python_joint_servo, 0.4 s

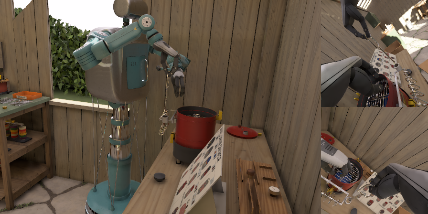R joints 69 59 -41 108 69 -88 26, 496 -311 1239, 0 0 -100, 98 21 0, 0, tips 15 43 123, 21 52 125, 4 52 124. L joints 70 -2 -75 84 34 -56 38, 490 -189 1126, 22 -22 -95, -63 71 -31, 21, tips 15 -29 125, 21 -64 125, 4 -65 125. Torso joints 440. Base. Camera 1004 -1293 1401, -46 84 -27, 87 49 6
right.servo_j([1.209, 1.029, -0.708, 1.886, 1.201, -1.542, 0.450])
right.gripper.move(0.000)
right.move_thumb(0.015, 0.043, 0.123)
right.move_index(0.021, 0.052, 0.125)
right.move_middle(0.004, 0.052, 0.124)
left.servo_j([1.229, -0.028, -1.310, 1.459, 0.587, -0.975, 0.665])
left.gripper.move(0.021)
left.move_thumb(0.015, -0.029, 0.125)
left.move_index(0.021, -0.064, 0.125)
left.move_middle(0.004, -0.065, 0.125)
torso.move(0.440)
base.move(0.000, 0.000, 0.000)

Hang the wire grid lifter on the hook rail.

right.servo_j([1.193, 1.036, -0.709, 1.892, 1.199, -1.529, 0.456])
right.move_thumb(0.016, 0.047, 0.122)
right.move_index(0.021, 0.048, 0.124)
right.move_middle(0.004, 0.051, 0.125)
left.move_thumb(0.015, -0.029, 0.124)
